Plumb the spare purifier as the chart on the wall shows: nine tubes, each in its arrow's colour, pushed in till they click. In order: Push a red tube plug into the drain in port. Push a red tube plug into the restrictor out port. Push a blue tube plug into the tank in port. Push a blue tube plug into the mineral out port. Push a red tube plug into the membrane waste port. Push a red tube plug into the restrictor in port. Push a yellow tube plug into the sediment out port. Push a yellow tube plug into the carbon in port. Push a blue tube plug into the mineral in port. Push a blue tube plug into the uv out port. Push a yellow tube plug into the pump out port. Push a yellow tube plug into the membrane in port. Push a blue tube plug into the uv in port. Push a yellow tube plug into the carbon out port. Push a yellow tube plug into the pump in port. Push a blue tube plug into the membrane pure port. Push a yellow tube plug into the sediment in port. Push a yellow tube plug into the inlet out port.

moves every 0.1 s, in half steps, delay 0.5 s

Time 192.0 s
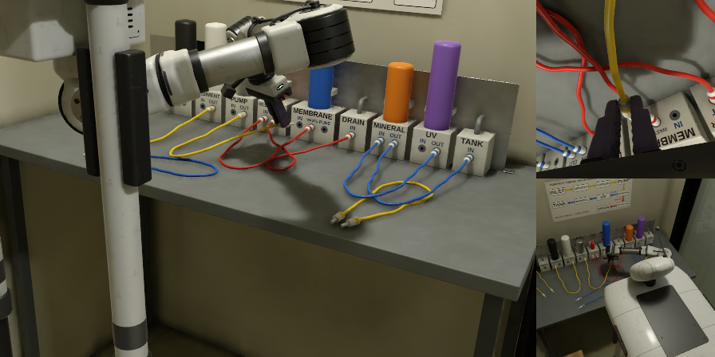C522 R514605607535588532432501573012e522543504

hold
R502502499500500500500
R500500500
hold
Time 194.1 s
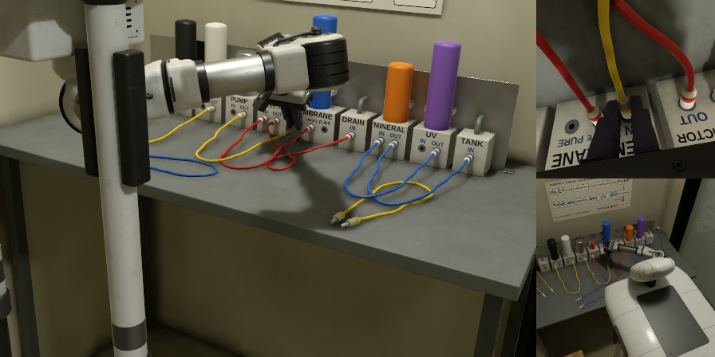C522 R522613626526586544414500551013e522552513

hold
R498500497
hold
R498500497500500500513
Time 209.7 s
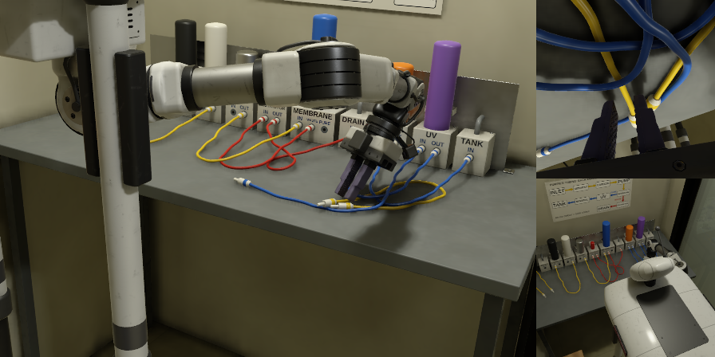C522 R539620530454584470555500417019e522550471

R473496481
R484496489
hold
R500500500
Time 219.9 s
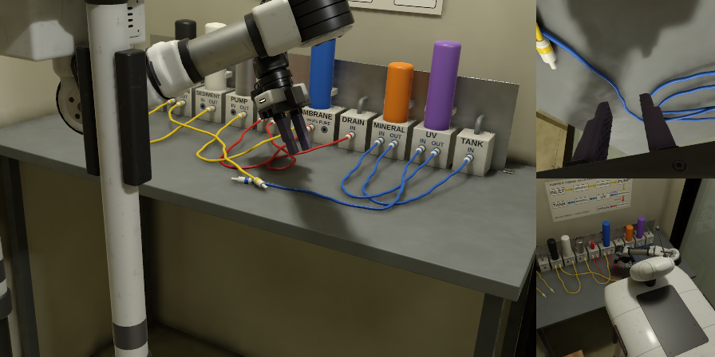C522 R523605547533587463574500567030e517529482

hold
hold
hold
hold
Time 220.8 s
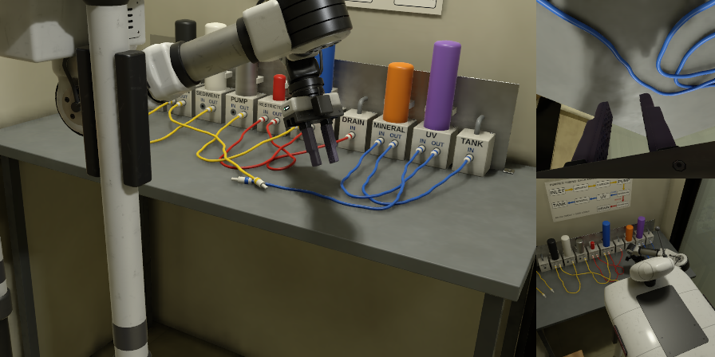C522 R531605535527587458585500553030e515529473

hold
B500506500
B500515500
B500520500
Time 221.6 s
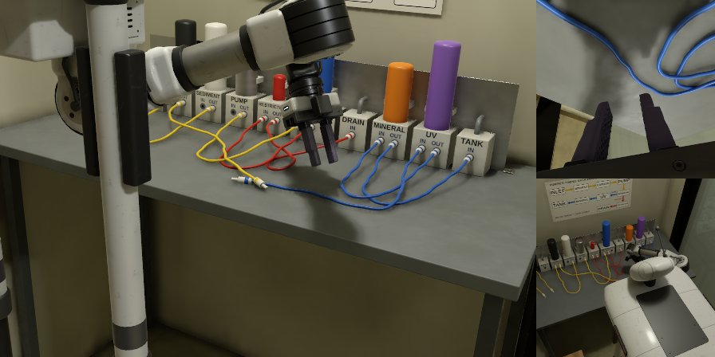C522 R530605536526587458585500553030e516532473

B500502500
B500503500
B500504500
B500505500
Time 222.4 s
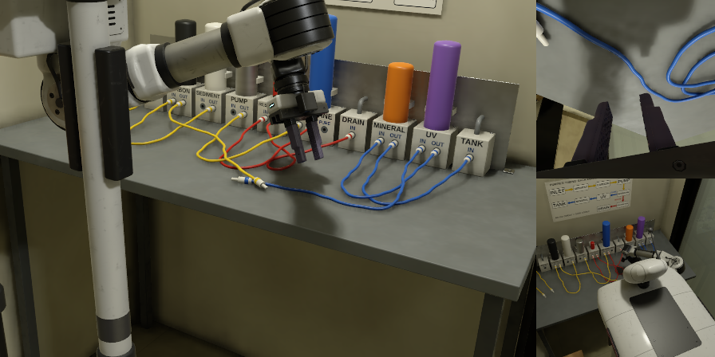C522 R523605539527587458585500553030e510532477

B500509501
B500509501
B500510500
B500511499
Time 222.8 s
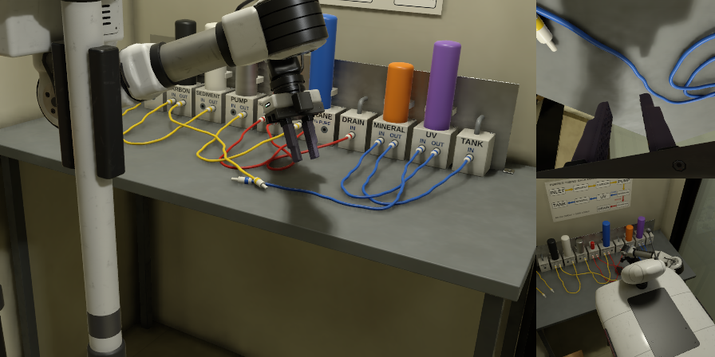C522 R521605541527587458585500553030e507532478

B500511500
B500511500
B500511500
B500511500
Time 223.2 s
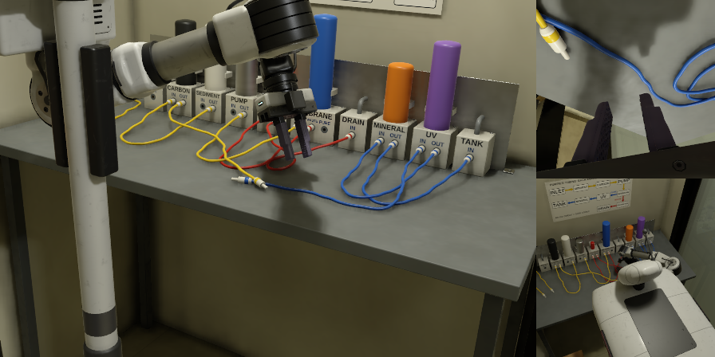C522 R517605543527587458585500553030e504532480

B500511501
B500511500
B500511500
B500511500
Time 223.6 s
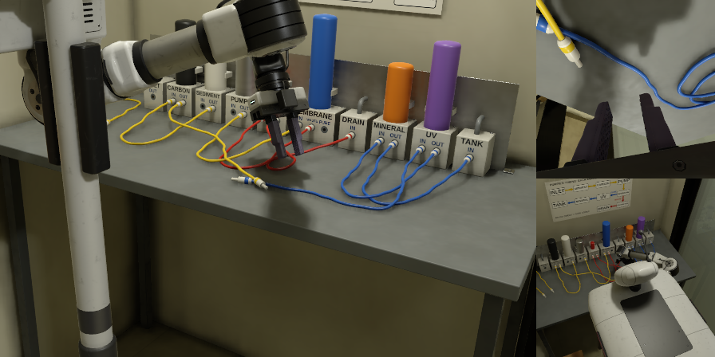C522 R514605545527587458585500553030e500532482

B500510500
B500510500
B500509500
B499509500
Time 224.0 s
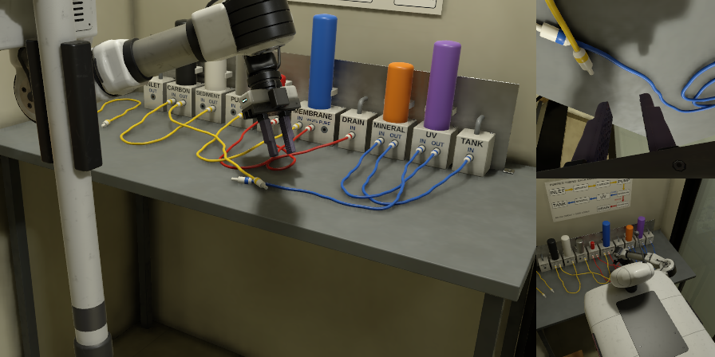C522 R510605547527587458585500553030e497532484

B499508500
B500508500
B500507500
B500506500
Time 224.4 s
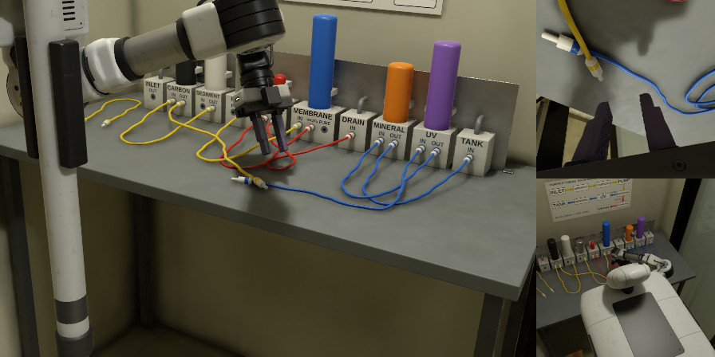C522 R506605550527587458585500553030e492532487

B500505500
B500504500
B500503500
hold
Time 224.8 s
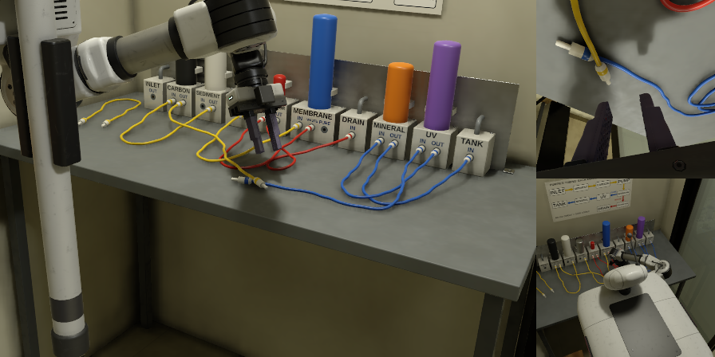C522 R503605551527587458585500553030e489532488

B500501500
hold
hold
hold
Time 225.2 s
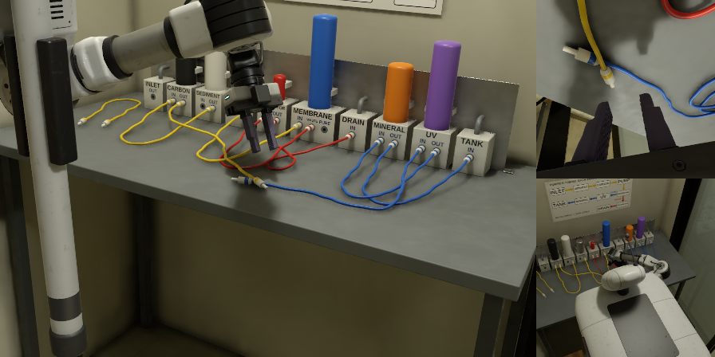C522 R501605552527587458585500553030e488532489

hold
hold
hold
hold
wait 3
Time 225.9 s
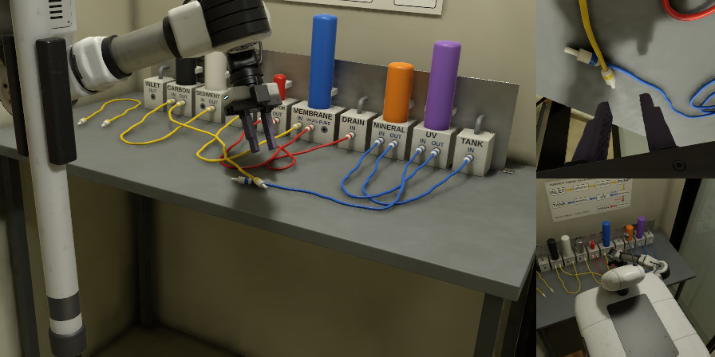C522 R501605552527587458585500553030e487532489

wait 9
R485514490516500488488
R470528481528500476500
R469536479528500476500
R478540487520500483500e498534454
R496544489512500493500e506554466
R509540488e506548475
R514532489
R512524493
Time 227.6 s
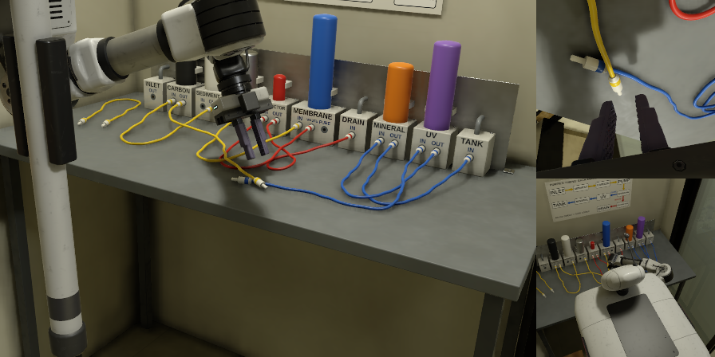C522 R497609549538588470584482552018e485534481

R509516495
R506510494500500500482
hold
hold
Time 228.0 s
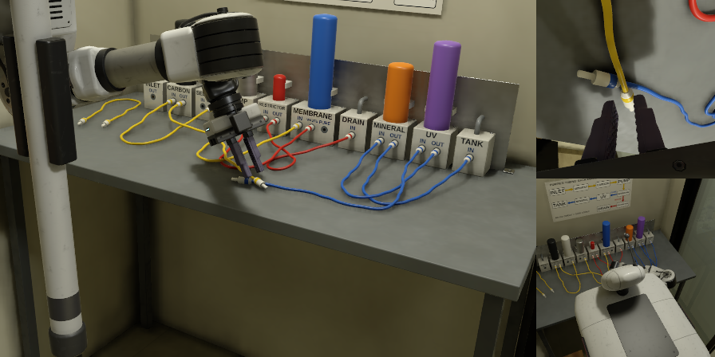C522 R498618547540588475583477551018e486542476

R501500502
hold
hold
hold
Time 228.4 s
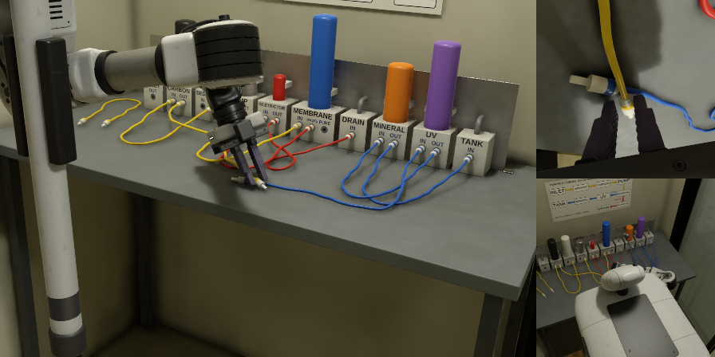C522 R499620546540588475583477551018e486544475

hold
R500484500498500501500
R499466503497498502500
R496444516492490507500
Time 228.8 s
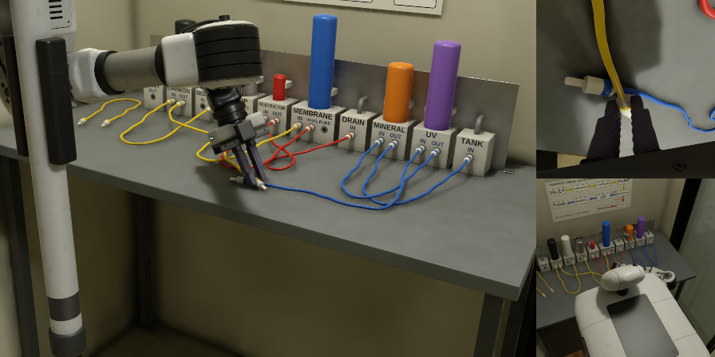C522 R499620546540588475583477551012e486544475

R492434537489478509500e501462530
R483444569487458510500e510466557
R477462595487442510500e519480575
R472482612485432509500e525496590
R470494618485430506500e522502596
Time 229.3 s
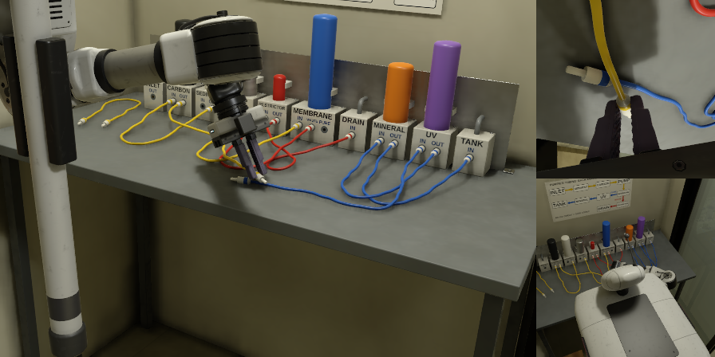C522 R499613547539588474582480554012e486541476

R468500619487428505500e515502596
R471500620489428502500e509502590
R471500620493428500500e506506580
R468502619499428498500e503510568
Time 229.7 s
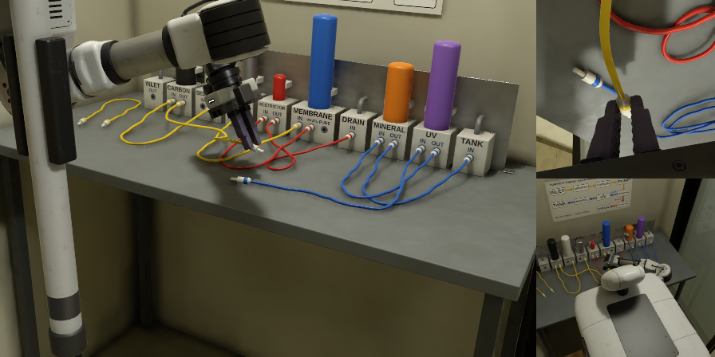C522 R494605565542589480557492582012e489536490

R468502619501428497500e503514559
R471500620501426497500e501516553
R471500620502426499500e500516547
R470500618502428499500
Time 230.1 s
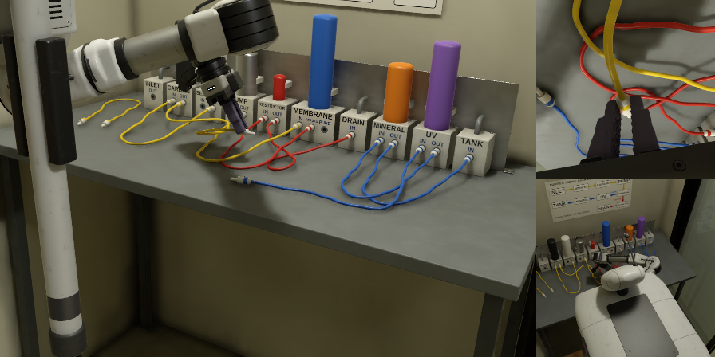C522 R488605590547588496509500600012e492537510

R470500618503428498500
R473506614503430498500e499530545
R479518598503442501500e498532543
R488530577503458501500e497534539
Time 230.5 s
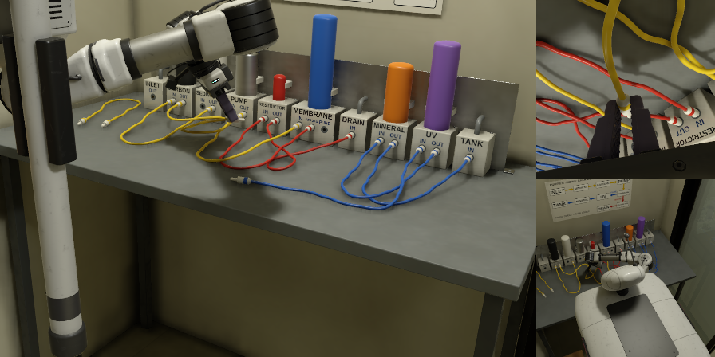C522 R482605616544588520457501590012e492540522

R495534547503476501500
R502530522502490499500
R502516508
hold
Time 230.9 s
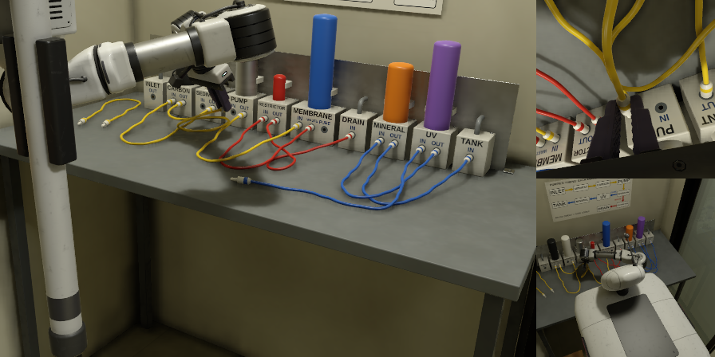C522 R476606639530587539420501560012e491545532

hold
hold
hold
R508502505505500497500
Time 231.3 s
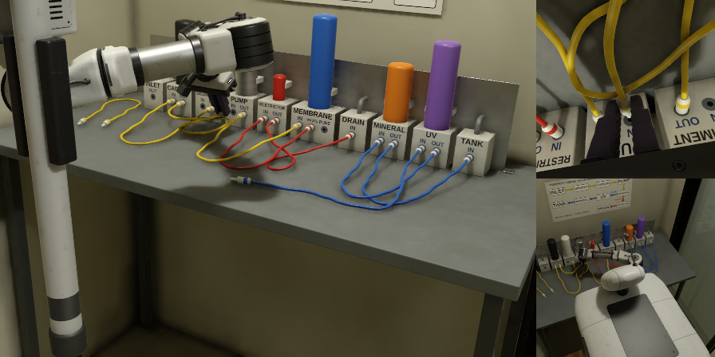C522 R475612645526587543414500551012e491550536

R512504512510500494500
R511504514
R507500512
R506498510
R506500510
R507500512
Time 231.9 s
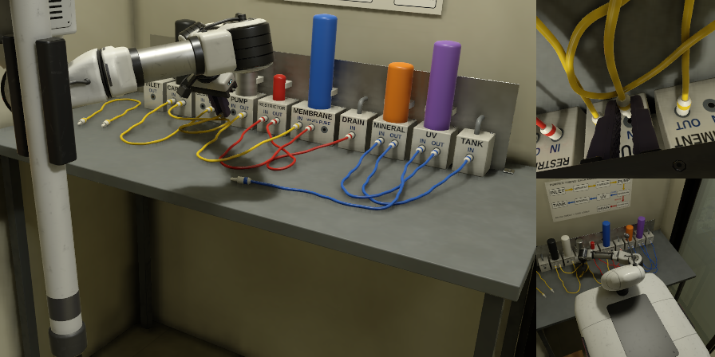C522 R476612646527585545414500551012e491551535

R508502514
R513502522
R518502531e493502520
R518502531e494500517
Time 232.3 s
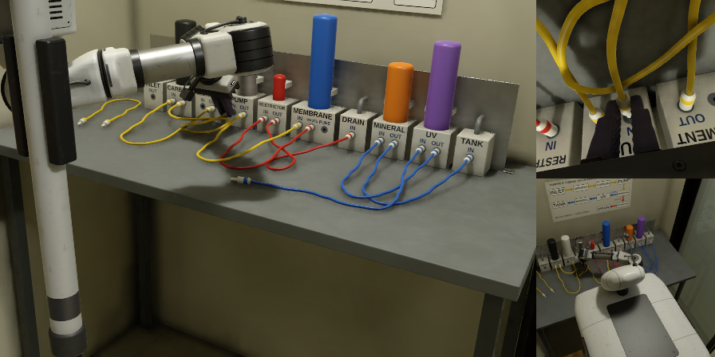C522 R478612648528584547414500551012e491552536

R522502533
R522502533
R516502523
R507500508
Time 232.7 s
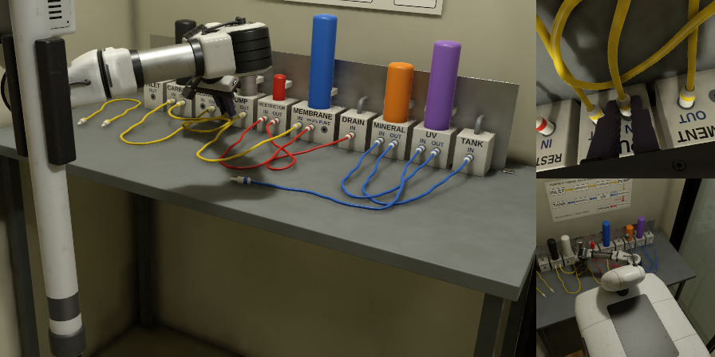C522 R479612651527585545414500551012e490552539

R500500496
R497500495
R497500495
hold
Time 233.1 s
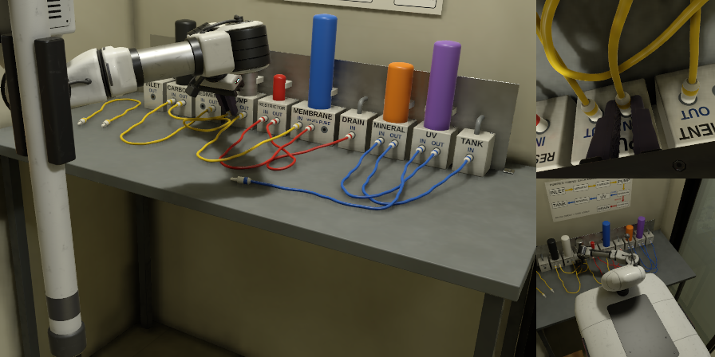C522 R480612652527586544414500551012e490552541

hold
R497500495498500501513
hold
hold
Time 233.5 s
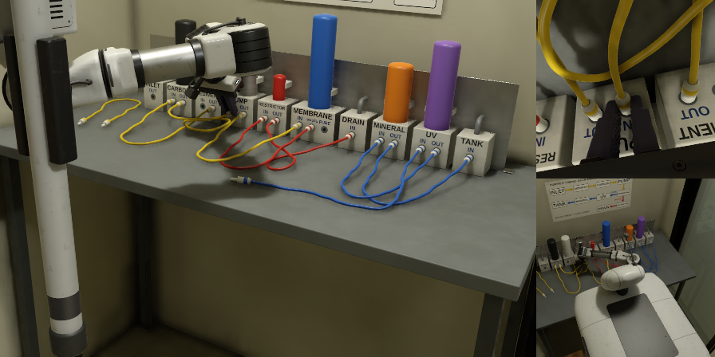C522 R480612652528584547414500551012e491553539

hold
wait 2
R500494493500498500500
R501480478500492500500
R505472450500478500500e516482432
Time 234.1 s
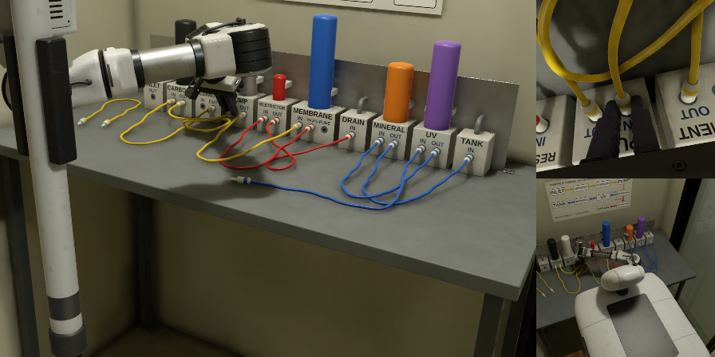C522 R480612652528584547414500551025e491552539

R511476417498458501500e522488389
R518484389498442501505e522504354
R524494372498432501500e514524336
R527498365498426501500
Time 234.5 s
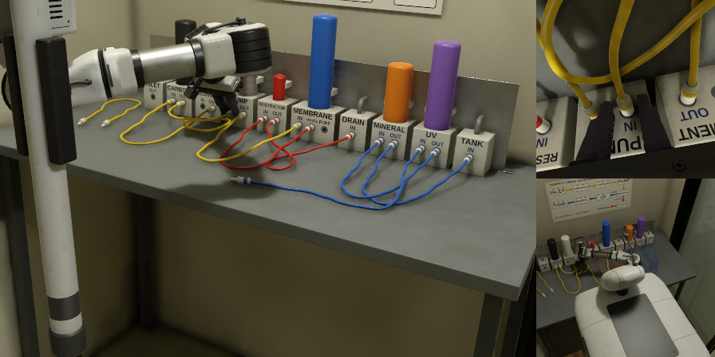C522 R480611650527584547413500550025e491552536

R527500365498424501500
R527500365498424501500
R526502364496424500500
R526502364496424500500e475546419
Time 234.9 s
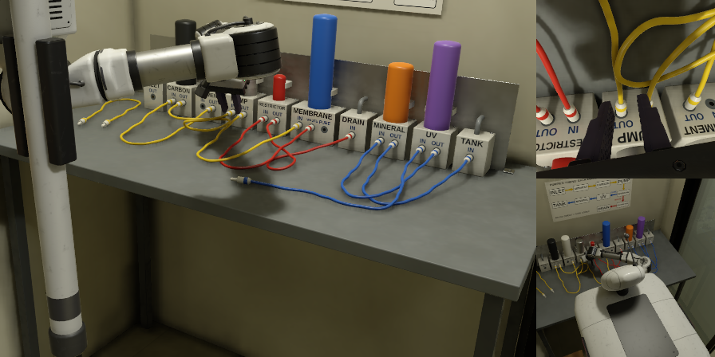C522 R482607632511584552402500520025e495552509

R526502364497424499500e475534435
R527502363497424499500e477524446
R527500363497424499500e481518460
R526502368497426499500e484510470
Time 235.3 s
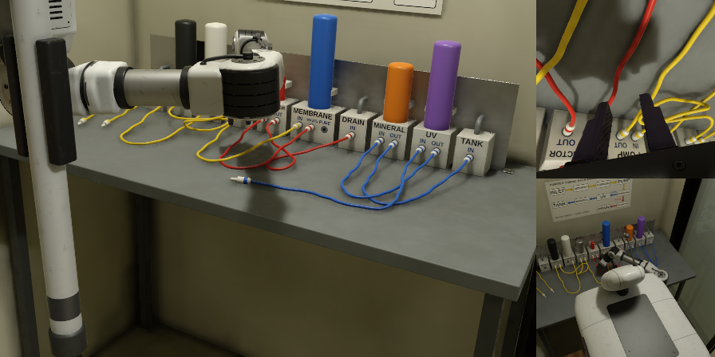C522 R487607607487585551403501474030e493561487

R522502377497432499500e485502471
R516508402498446501500e489504481
R510510438498464501500
R503510470497480499500
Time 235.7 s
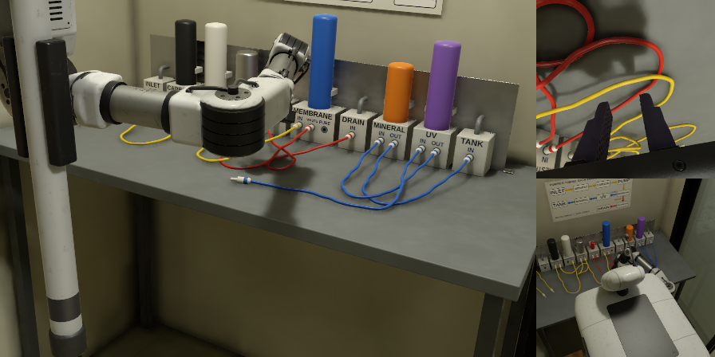C522 R493607576462586534435501424030e487570470

R502510487
hold
hold
hold
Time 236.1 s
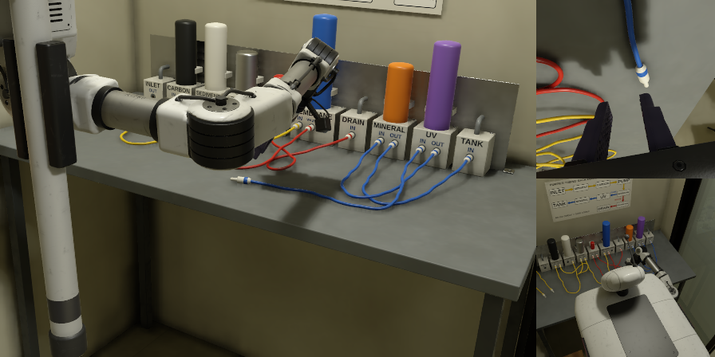C522 R497608555452586516470501405030e484570466

R485520502500502500496
R473540505
R469548507
R476544507500502500500e493520492
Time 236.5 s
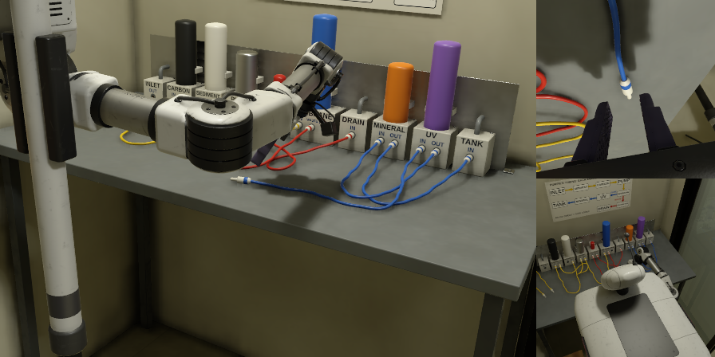C522 R498609551451587511478500402030e484571465

R484536505
R491526501
R496514500
R500506500
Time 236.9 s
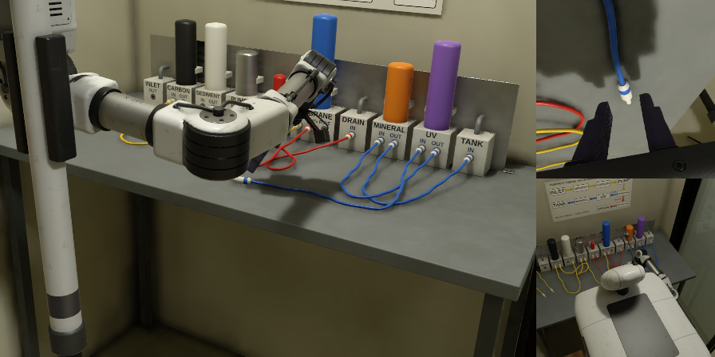C522 R494615551451587511477500403026e483575464

hold
R501502502500500500474
hold
hold
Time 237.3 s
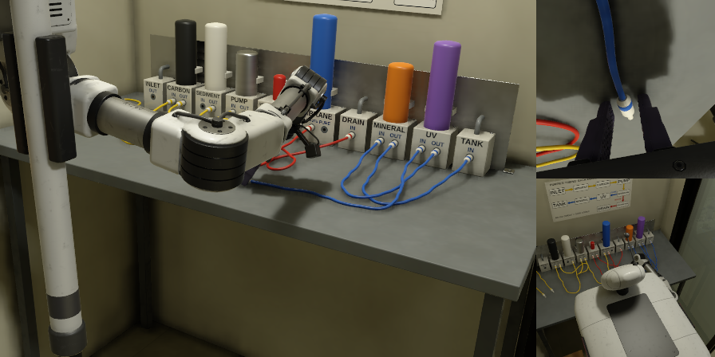C522 R491621552451587512476500403026e482578463

hold
hold
hold
hold
hold
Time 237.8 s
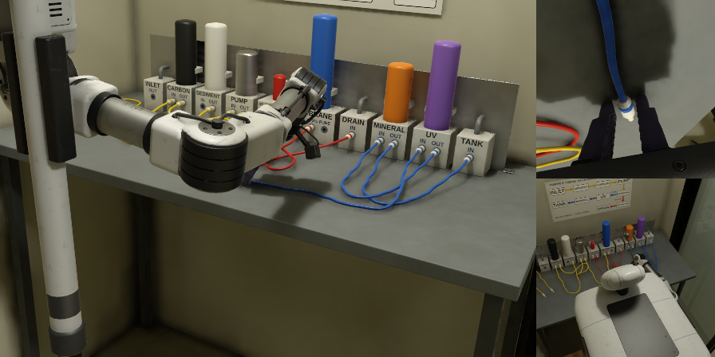C522 R491621552451587512477500403013e482578463

R501484497
R502464499
R508440509500510500500e505466501
R516428523500522500500e510460508
R532438546500540500500e512468516
R544458567500558500500e512474516
R553480578500570500500e512484521
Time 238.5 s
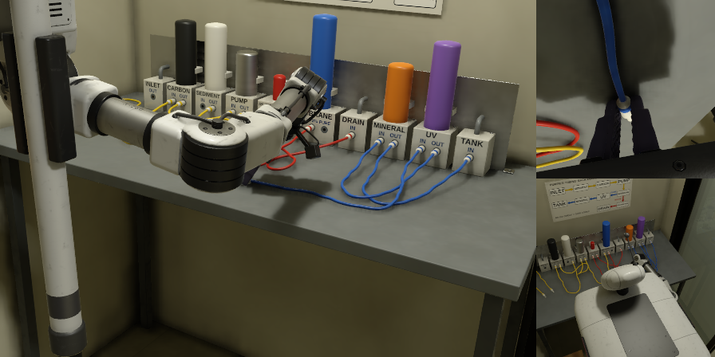C522 R491620552451587512477500403012e482577463

R555494581500576500500e509486515
R559498584502576499500e510482517
R559504584502576499500e513482522
R560500585502578499500
